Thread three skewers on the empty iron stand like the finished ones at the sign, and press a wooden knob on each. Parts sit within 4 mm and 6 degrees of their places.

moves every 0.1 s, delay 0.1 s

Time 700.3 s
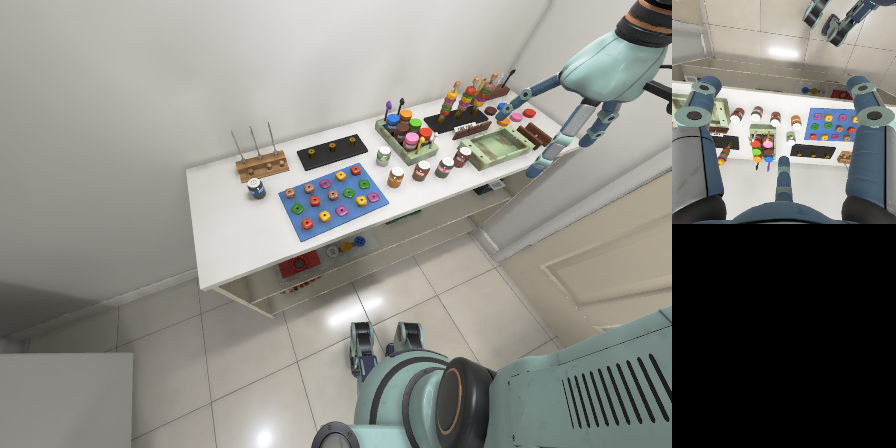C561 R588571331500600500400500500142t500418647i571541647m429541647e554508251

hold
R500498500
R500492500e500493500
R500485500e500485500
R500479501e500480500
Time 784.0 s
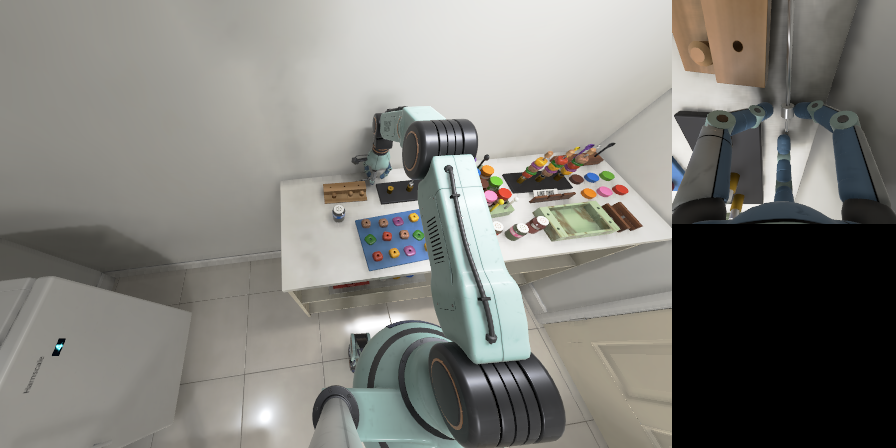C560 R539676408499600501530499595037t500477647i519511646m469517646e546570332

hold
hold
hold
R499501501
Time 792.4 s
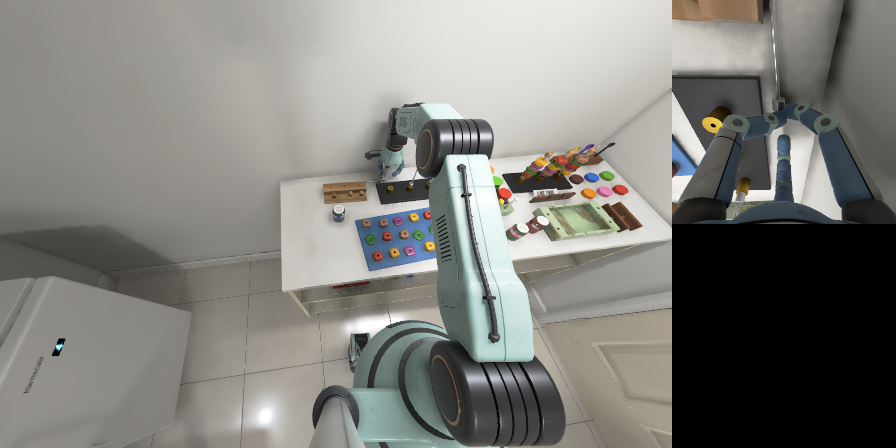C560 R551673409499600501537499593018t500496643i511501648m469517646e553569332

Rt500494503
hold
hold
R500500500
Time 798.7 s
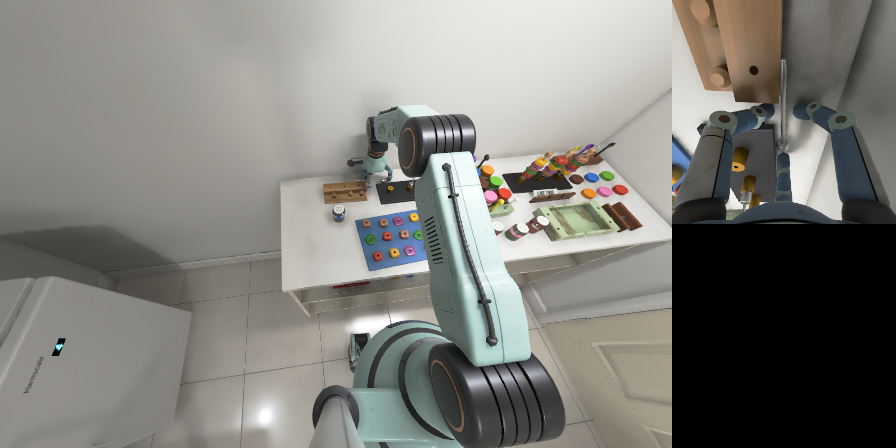C560 R537676404503600500537499593060t500479647i518510646m437536646e543566331

Rt500503501m505498501
Rt500503500i497499500m503499500
Rt500503500i497499500m501501499
Rt500504500
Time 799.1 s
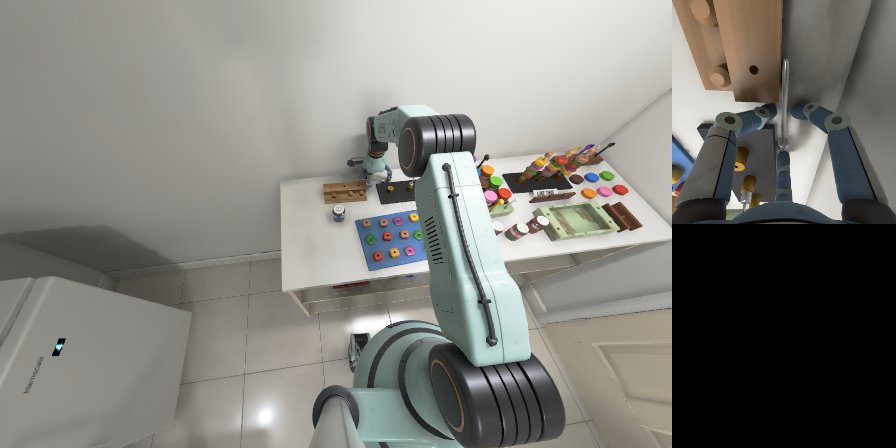C560 R537676404503600500537499593054t500482648i516509647m440535647e543566331

Rt500504500i497499500m499502499
Rt500505499i497498500m498501499
Rt500506499m498500499
Rt500505499i498498500m498499500
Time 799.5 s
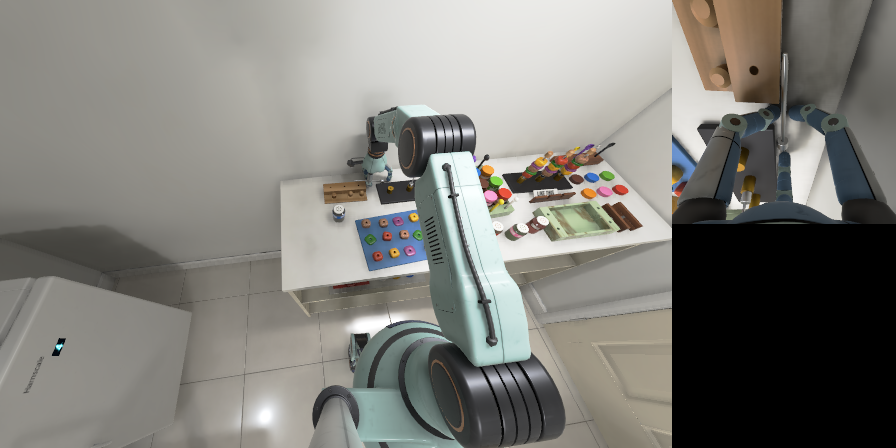C560 R537676404503600500537499593050t500487648i512507647m439537646e543566331

Ri497498500m499498501
Ri497498500m501497502
Ri496498499
Rm503498502
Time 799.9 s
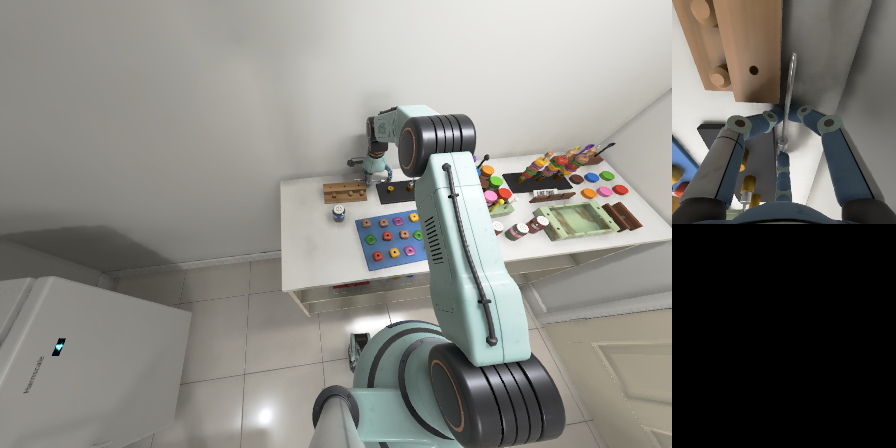C560 R537676404503600500537499593045t500492647i510505648m437535646e543566331

Rm504499501
Rm503501500
Rm501504499
Rm500504498
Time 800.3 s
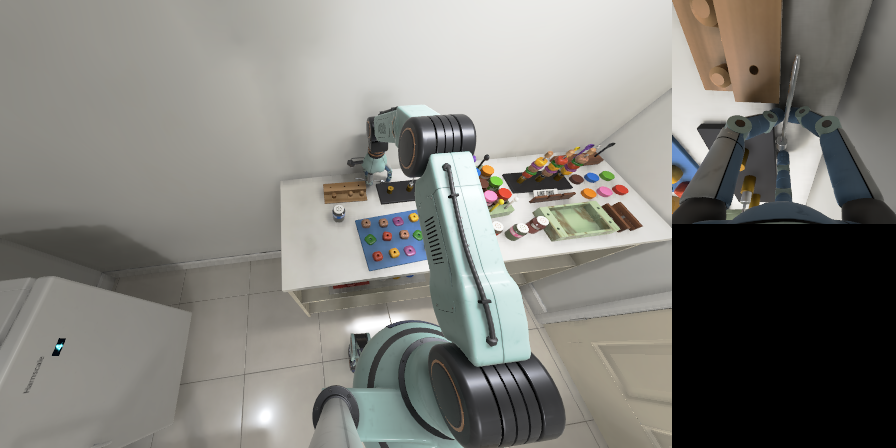C560 R537676404503600500537499593042t500492647i508505647m440534648e543566331

Rm498502499
Rm498499500
R500499500
R500498500m500498500
R500497500
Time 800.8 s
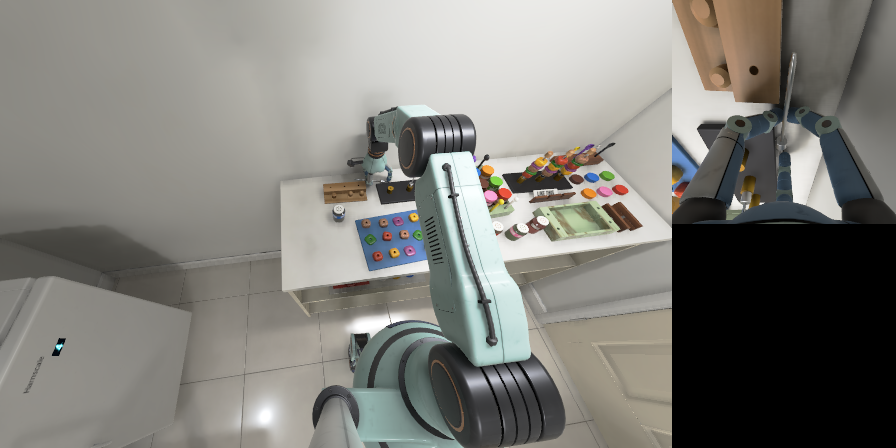C560 R537676404503600500537499593043t500492647i508504647m438537647e543566331

R500496500
R501495500500501500500
R502494500
R502493500500502500500
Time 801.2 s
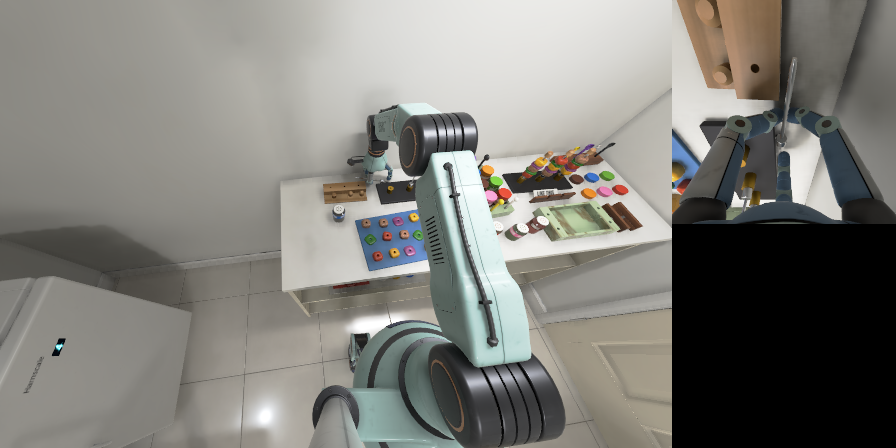C560 R537675404503600500538499593042t500492647i508504647m439535647e544565330

R502492500i499499499
R503491500500502501500i498499499
R504491500500502501500i498498498
R505491500500502501500i499499499
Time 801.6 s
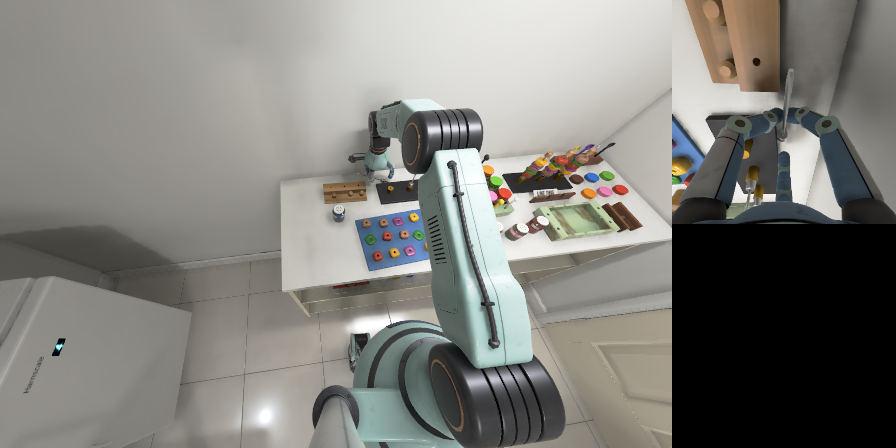C560 R538671404503600500540499592042t500492647i507504647m439535647e544563330

R505491500500502501500
R506491500500502501500i500501501
R506492500500502501500
R506492500
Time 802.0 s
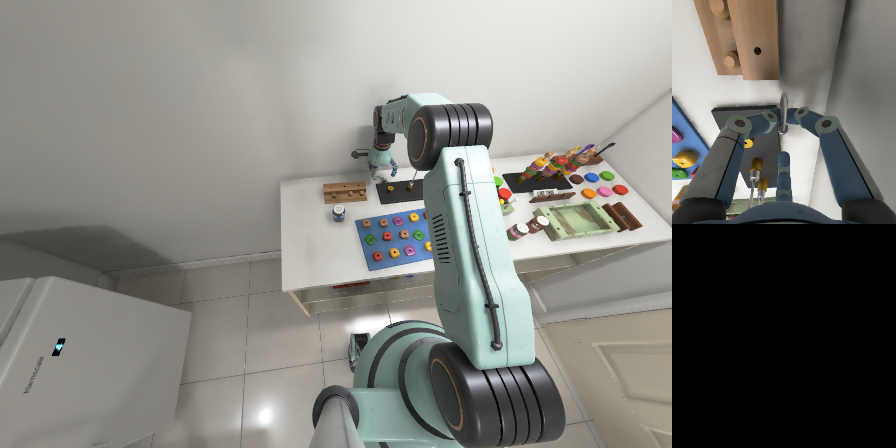C560 R540667404501600500543499590042t500492647i507504646m439535647e546560329

R507493501499502500500
R507493501
R508494500
R508493500
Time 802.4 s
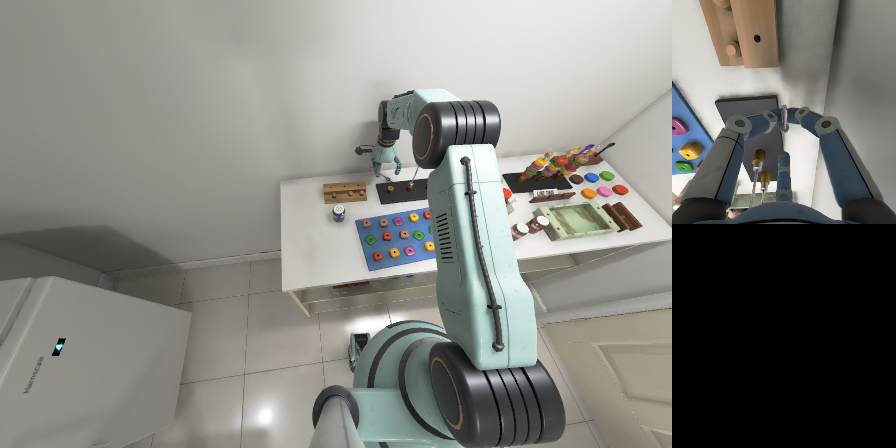C560 R543664404501600499545500589042t500492647i507505647m439535647e548559328

R508494501
R507495501
R507496500
R507496500
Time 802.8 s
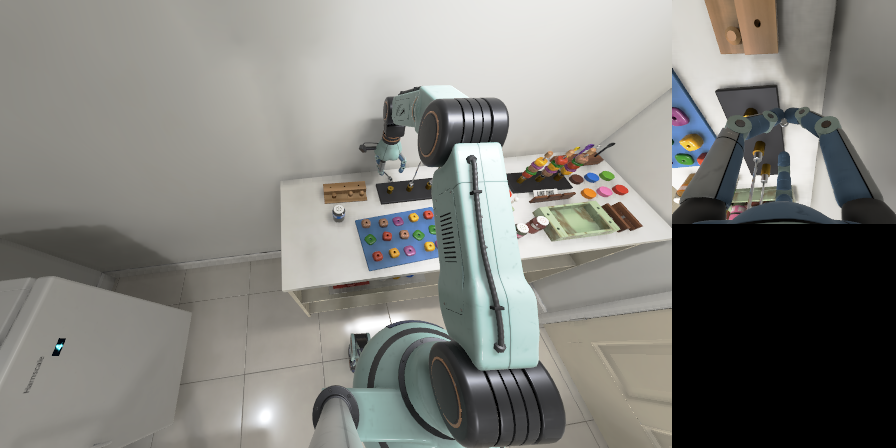C560 R546662404501600500545500589042t500492647i507505647m439535647e549557328

R507497500
R506498501
R505498501
R503499500
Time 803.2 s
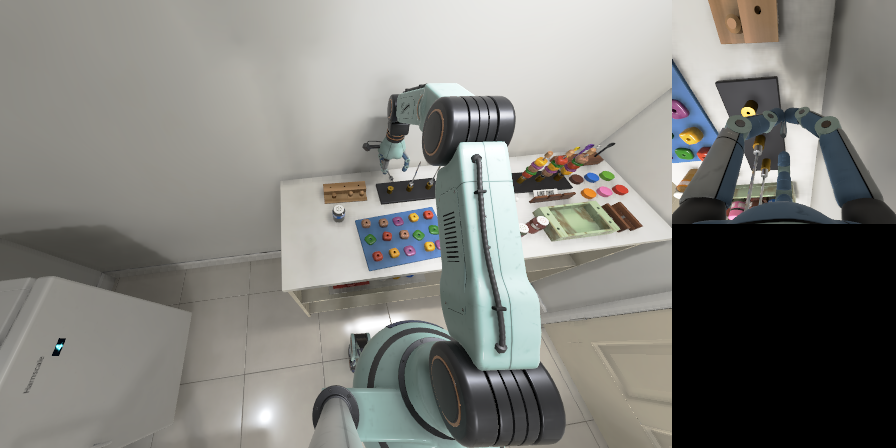C560 R549660404501600500545500589042t500492647i507505647m439535647e551557328

hold
R501500500
hold
hold
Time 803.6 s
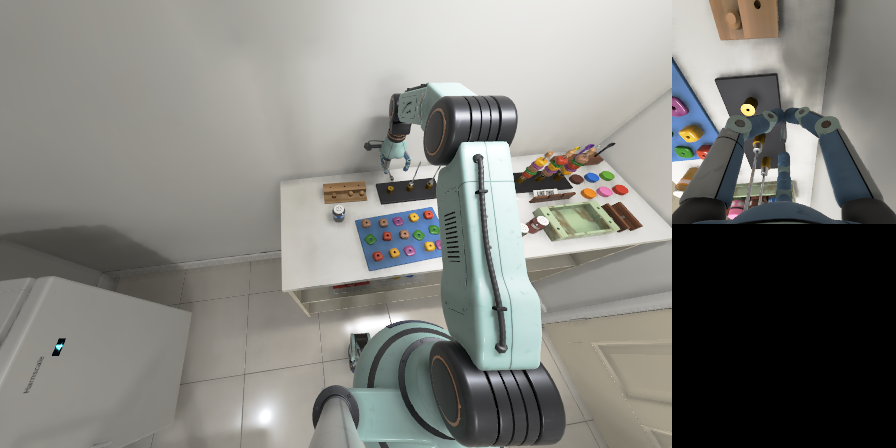C560 R550660404501600500545500589042t500492647i507505647m439535647e551556328

hold
R501499500
R503498500
R505498500
R505498501
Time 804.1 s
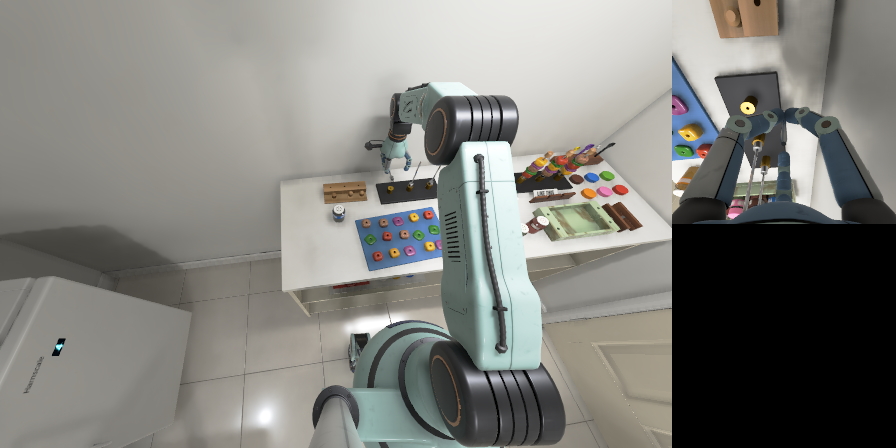C560 R551659404501600500545500589042t500492647i507505647m439535647e552556327

R505497501
R506497500
R506497500
R505498500
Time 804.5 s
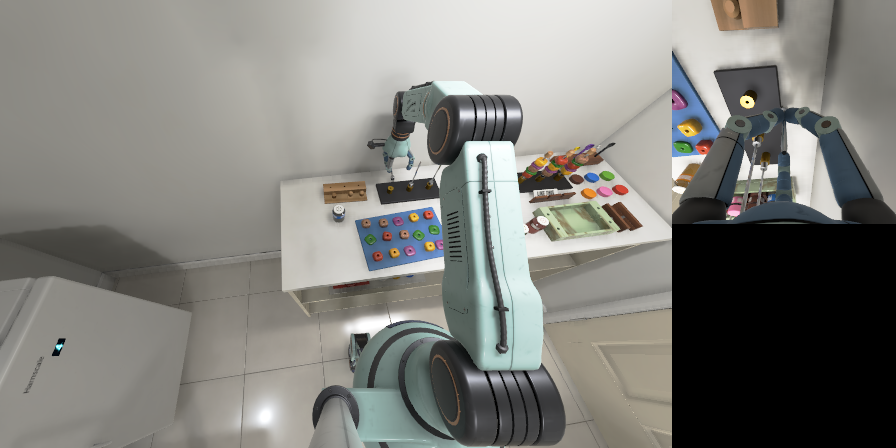C560 R553658405501600500545500589042t500492647i507505647m439535647e553556327

R505498501
R505499500
R503499500
hold
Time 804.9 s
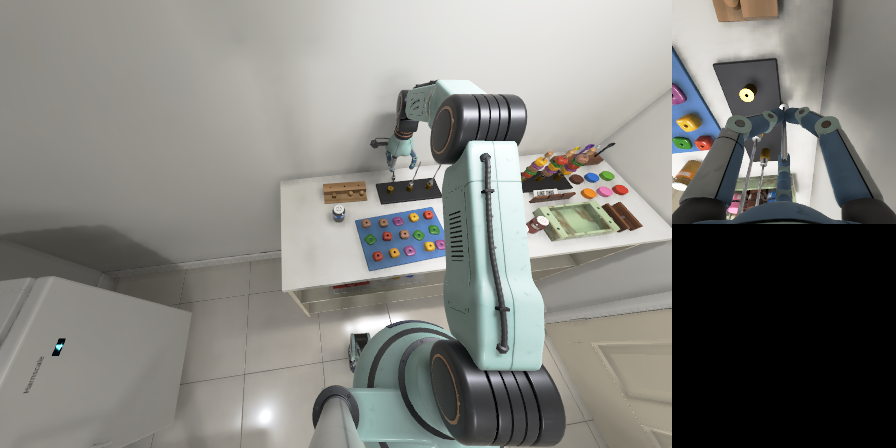C560 R555658405501600499545500589042t500492647i507505647m439535647e554556327

hold
hold
Rt500498500i502500500m506496502
hold
Rm506496502
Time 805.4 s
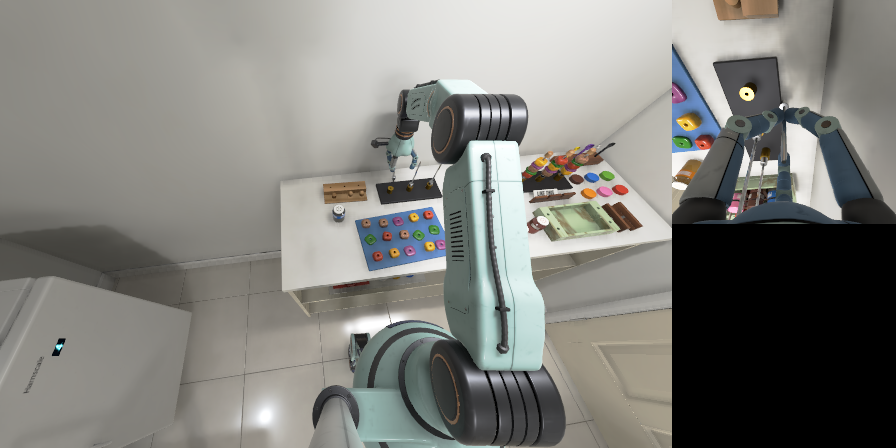C560 R555657405501600499545500589042t500492647i507505647m440535647e554555327

Rm506496501
Rm506497501
Rm506497501
Rm506497501
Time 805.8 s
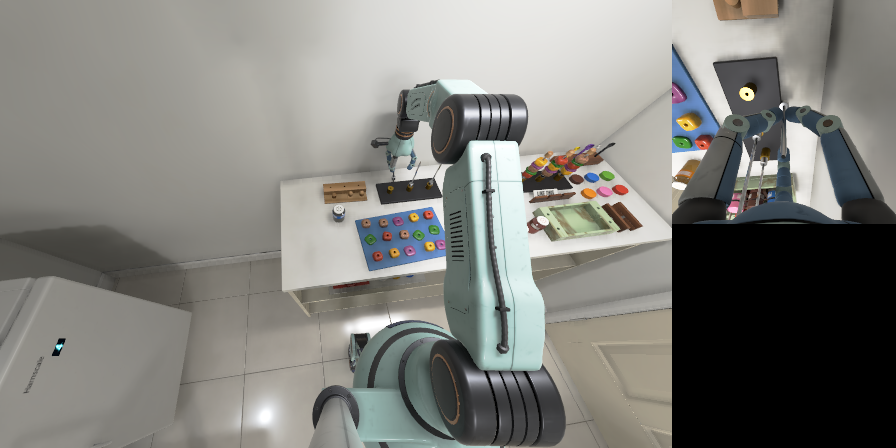C560 R555657405501600499545500589038t500490647i509505647m447530649e554555327

Rm506497501
Rm506497501
Rm505497501
Rm505497500
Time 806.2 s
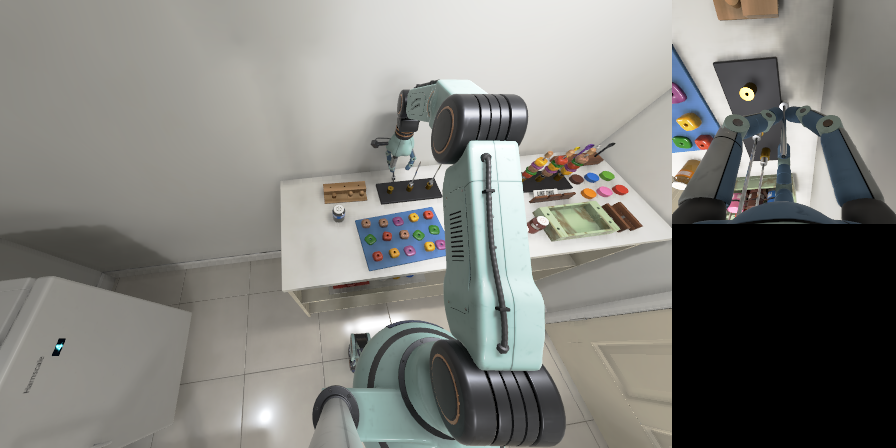C560 R555657405501600499545500589033t500490647i509505647m454527650e554555327

Rm505497500
Rm505497500
Rm504497501
Rm504497501
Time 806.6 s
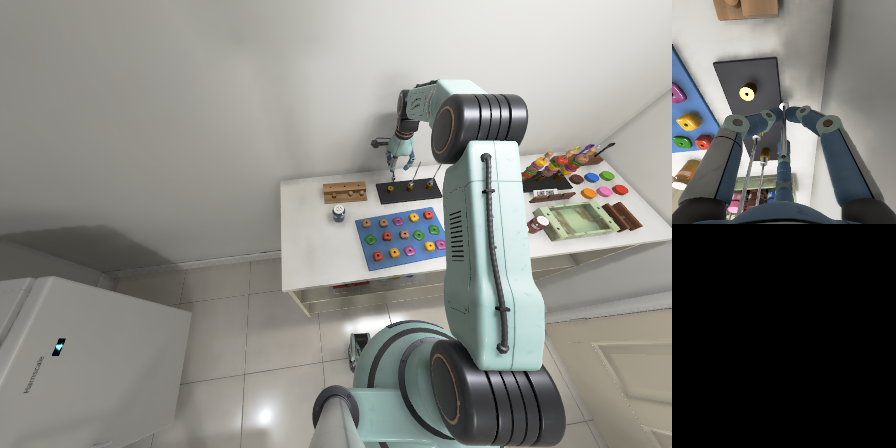C560 R555657405501600500545500589028t500490647i509505647m460523650e554555327

Rm504497500
Rm505497500
Rm505497500
Rm505498500
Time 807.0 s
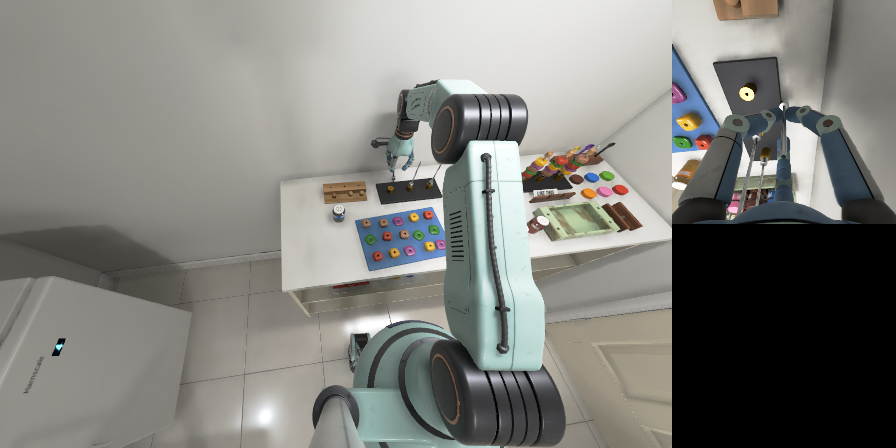C560 R555657405501600500545500589025t500490647i509505647m464520651e554555327

Rm505498500
Rm505497500
Rm505497500
Rm505497500
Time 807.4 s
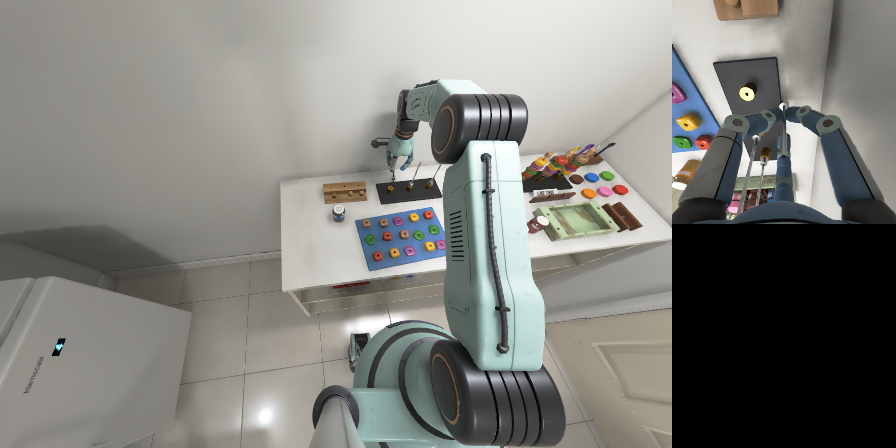C560 R555657405501600500545500589020t500490647i509505647m470517651e554555327

Rm505497499
Rm505497499
Rm505497499
Rm505497499
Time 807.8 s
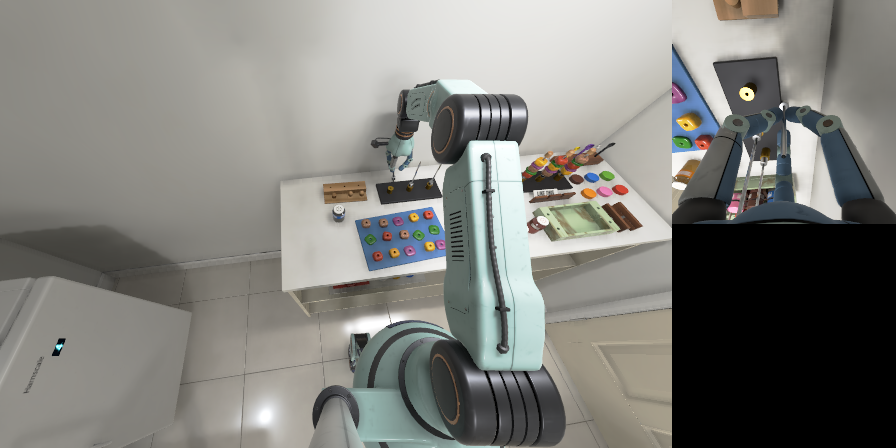C560 R555657405501600499545500589016t500490647i509505647m476514650e554555327

Rm504497499
Rm504497499
Rm504498499
Rm504498499
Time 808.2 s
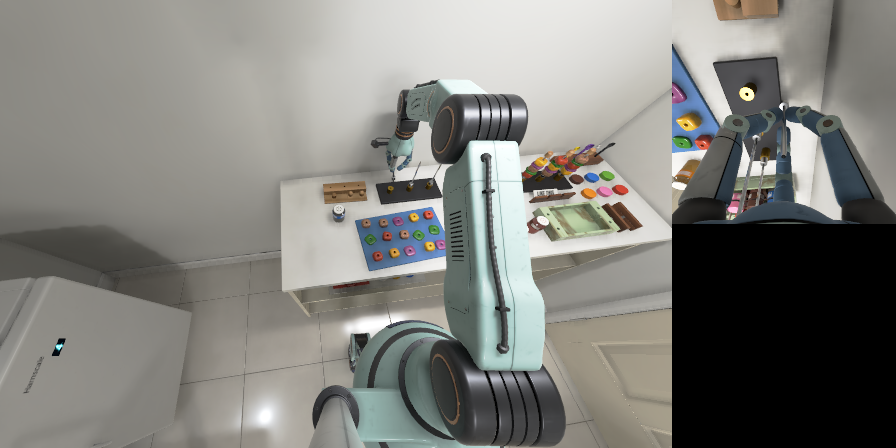C560 R555657405501600499545500589012t500490647i509505647m481511649e554555327

Rm504498499
Rm504498499
Rm504498499
Rm504498499
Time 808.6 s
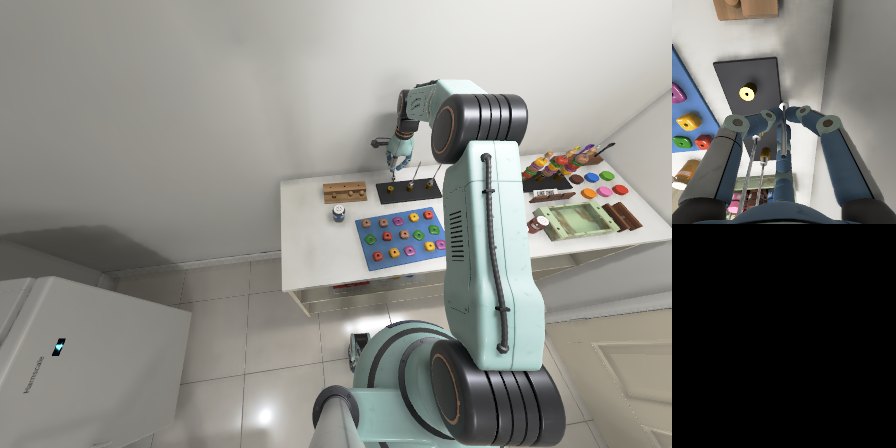C560 R555657405501600499545500589009t500490647i509505647m485508648e554555327

Rm504498499
Rm504498499
hold
hold
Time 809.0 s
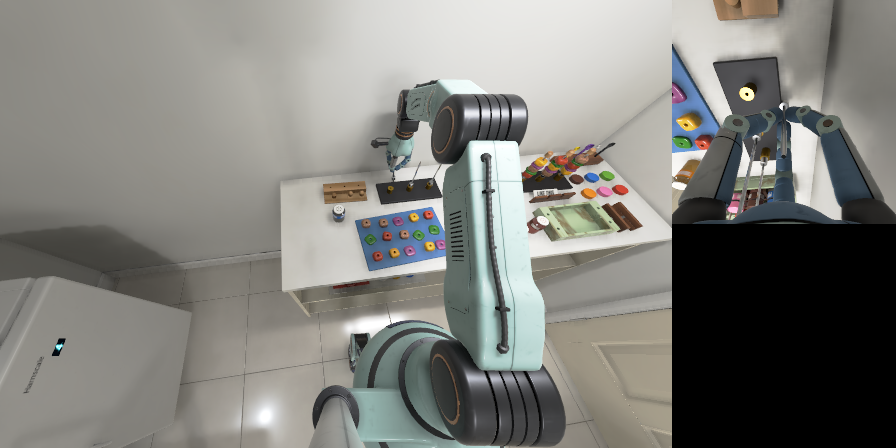C560 R555657405501600499545500589005t500490647i509505647m490506647e554555327

R502500500
R504500500
R506500500
R507500501
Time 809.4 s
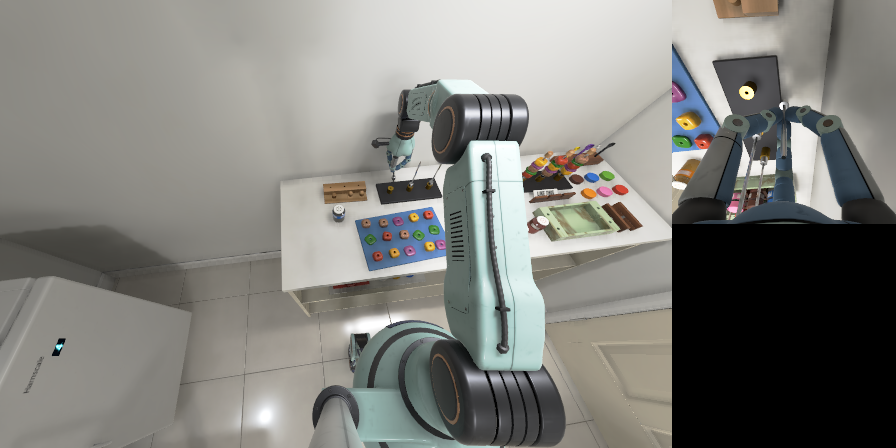C560 R556657405501600500545500589004t500490647i509505647m491505647e555555327

R507500501
R506500500
R506500500
R505499500
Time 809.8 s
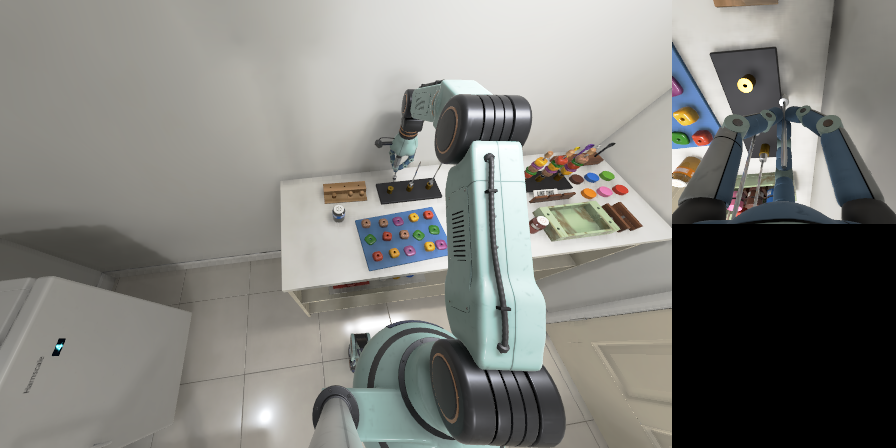C560 R559657405501600499545500589004t500490647i509505647m491505647e556556327

hold
hold
hold
Rt500505500i494497500m505497500
hold
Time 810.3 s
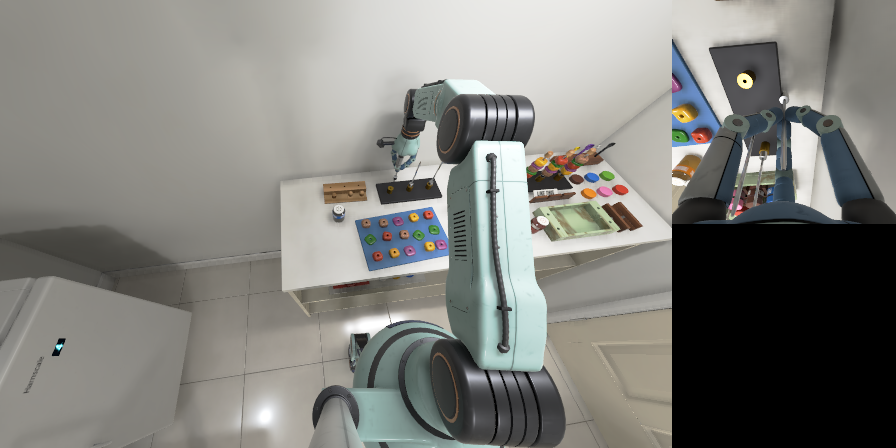C560 R560657405501600499545500589004t500490647i509505647m491505647e557556327

Rt500502499i498499498m501499499
R500501500t500504497i494497495m506497496
Rt500507495i490494492m510494493
Ri490495494
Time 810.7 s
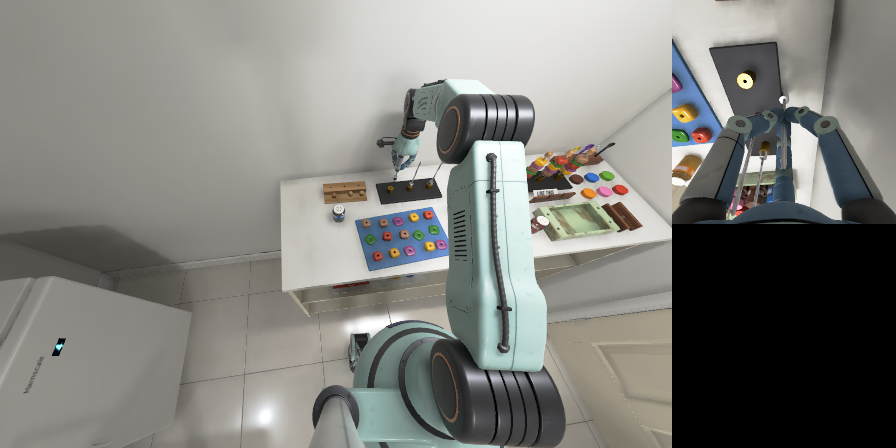C560 R560657405501600499545500589002t500491647i508504647m492505647e557556327

Ri491495495
Rt500506497m509495495
hold
hold
